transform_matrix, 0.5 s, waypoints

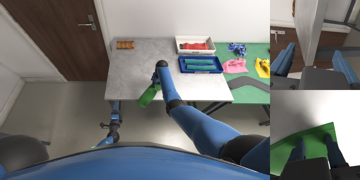R 615 -172 16, 1 0 -100, 55 -83 0, 44. L 419 130 9, 95 1 -31, -31 0 -95, 80. Base. Head 0 60. Camera 96 0 830, 50 0 -87, 0 -100 0
right matrix: 0.835 0.550 0.008 0.615 0.550 -0.835 0.001 -0.172 0.008 0.003 -1.000 0.016; gripper: 0.044
left matrix: 0.011 -0.313 0.950 0.419 -1.000 -0.004 0.010 0.130 0.001 -0.950 -0.313 0.009; gripper: 0.080
base: 0.000 0.000 0.000
head: -0.001 1.050

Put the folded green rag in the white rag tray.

right matrix: 0.834 0.552 0.001 0.620 0.552 -0.834 0.001 -0.208 0.002 -0.001 -1.000 0.013
left matrix: 0.011 -0.313 0.950 0.419 -1.000 -0.004 0.011 0.130 0.001 -0.950 -0.313 0.009
